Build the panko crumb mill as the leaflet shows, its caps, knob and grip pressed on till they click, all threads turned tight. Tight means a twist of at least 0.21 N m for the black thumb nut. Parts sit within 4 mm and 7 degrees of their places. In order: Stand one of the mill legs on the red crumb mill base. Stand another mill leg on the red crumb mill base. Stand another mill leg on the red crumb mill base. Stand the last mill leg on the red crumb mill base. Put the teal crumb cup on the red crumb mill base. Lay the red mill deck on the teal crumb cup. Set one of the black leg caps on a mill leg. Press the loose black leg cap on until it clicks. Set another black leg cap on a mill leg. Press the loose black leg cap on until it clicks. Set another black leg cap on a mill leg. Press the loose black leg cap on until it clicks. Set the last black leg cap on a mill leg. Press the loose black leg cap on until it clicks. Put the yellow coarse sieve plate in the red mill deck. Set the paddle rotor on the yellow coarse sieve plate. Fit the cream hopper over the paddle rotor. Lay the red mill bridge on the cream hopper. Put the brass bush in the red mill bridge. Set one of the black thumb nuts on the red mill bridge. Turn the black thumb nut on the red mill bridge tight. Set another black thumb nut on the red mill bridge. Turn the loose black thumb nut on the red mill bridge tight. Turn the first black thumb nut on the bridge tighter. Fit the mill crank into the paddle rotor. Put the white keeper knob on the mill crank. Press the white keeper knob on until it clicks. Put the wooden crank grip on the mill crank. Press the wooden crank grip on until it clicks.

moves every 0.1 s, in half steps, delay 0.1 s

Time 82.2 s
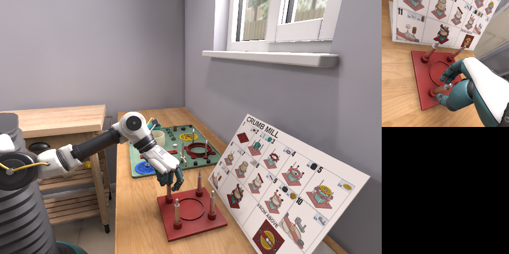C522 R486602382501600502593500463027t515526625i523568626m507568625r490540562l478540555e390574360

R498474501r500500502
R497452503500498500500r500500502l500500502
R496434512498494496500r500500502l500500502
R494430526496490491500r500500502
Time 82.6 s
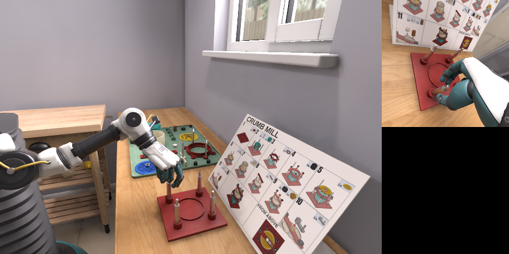C522 R486597383501600502593500463027t515526625i524567626m507568625r490540564l478540558e392573360

R494448548496484484500
R492470564495480478500l501499501
R491486571494476476500
R491492571494476474500
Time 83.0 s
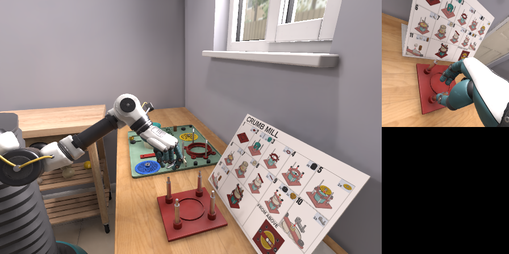C522 R485588393513599499596487475027t515526625i524567626m507568625r490540566l479539559e388576367

R493494570494476474500
R493494566494478476500
R492494553494480481500
R493496540496486486500
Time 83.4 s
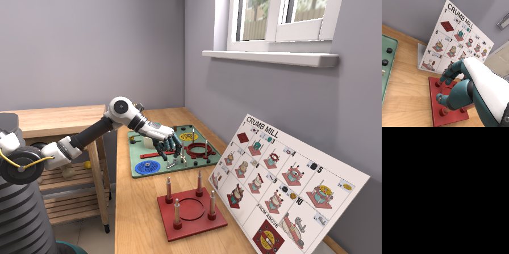C522 R485587407530595498595470492027t515526625i524567626m507568625r490540566l479539559e381580375

R496496521499492492500
hold
hold
hold
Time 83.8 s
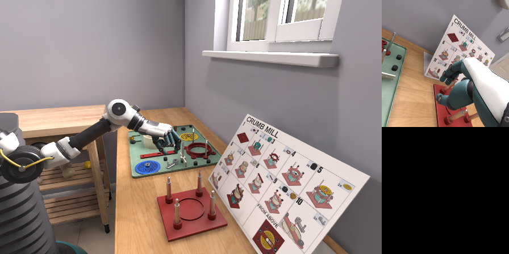C522 R485587411535594499594465497027t515526625i524567626m507568625r490540566l479539559e380580377

hold
B500500503
B500500511
B500500523
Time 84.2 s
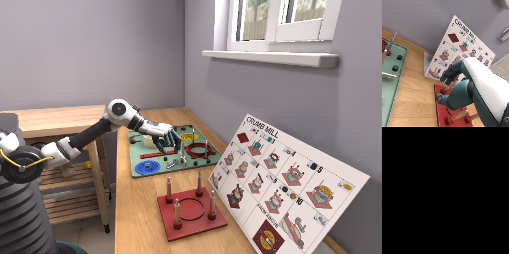C522 R485587413535594500594465498027t515526625i524567626m507568625r490540566l479539559e380580378

B501500536
B501501547
B501501556
B501501564
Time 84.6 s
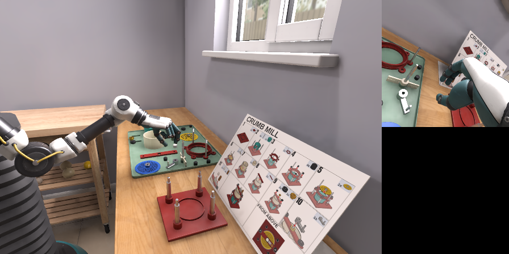C522 R481587437534594504593465511027t515526625i524567626m507568625r490540566l479539559e383580388

B501500570
B501500574
B501501575
B501501576
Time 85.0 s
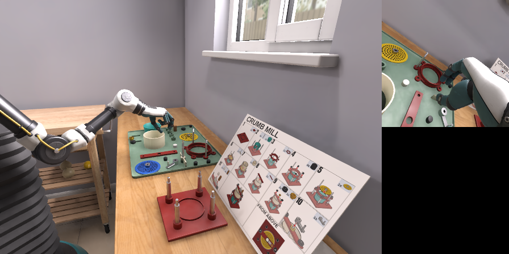C522 R469587475532594512588465532027t515526625i524567626m507568625r490540566l479539559e384580405

B501501573
B501501568
B501500563
B501500554
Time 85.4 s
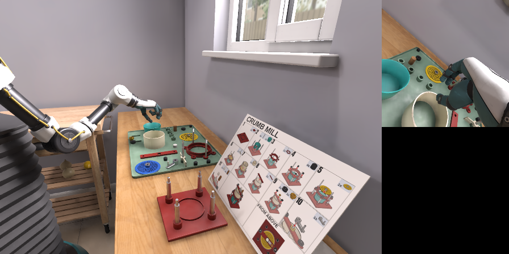C522 R450587507529594518580465549027t515526625i524567626m507568625r490540566l479539559e381580421

B500500544
B500501534
B500500522
B500500509
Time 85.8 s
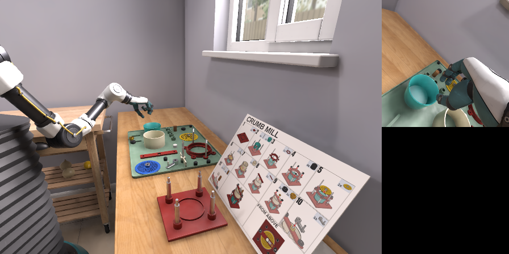C522 R438587522527594521574465558027t515526625i524567626m507568625r490540566l479539559e379580428

hold
hold
hold
hold
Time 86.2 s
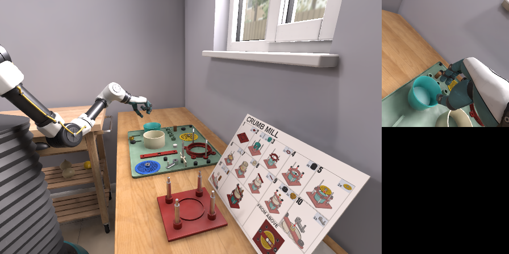C522 R438587522527594521574465558027t515526625i524567626m507568625r490540566l479539559e379580429

R496520500t500501500i500499500m500499501
R493544499
R492566497m500499500
R490572498500498500500
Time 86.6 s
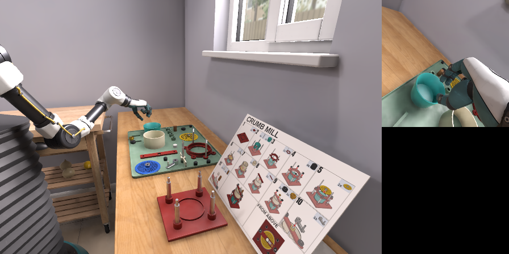C522 R437595522527594521574466558025t515527625i524566626m507567626r490540566l479539559e377582426

R493566499
R493552499
R497536499
R497526499
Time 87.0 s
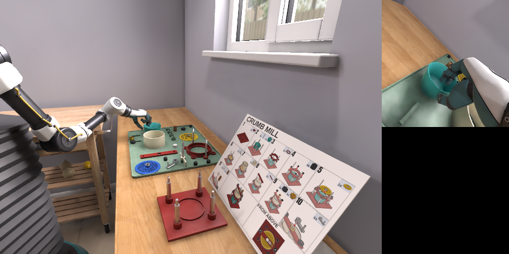C522 R436607522527594521573466559025t515527625i524566626m507566625r490540566l479539559e375583424

R497514499
R497502499
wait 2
Rt500506500i500494500m500495500
R498496496
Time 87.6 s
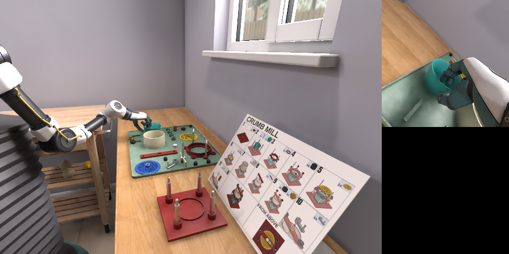C522 R436609522527594521573466559024t515527625i524566626m507566625r490540566l479539559e375584424

Rt500506500i500494500m500495500
Rt500506500i500494500m500495500
Rt500505500i500494500m500495500
Rt500506500i500493500m500495500
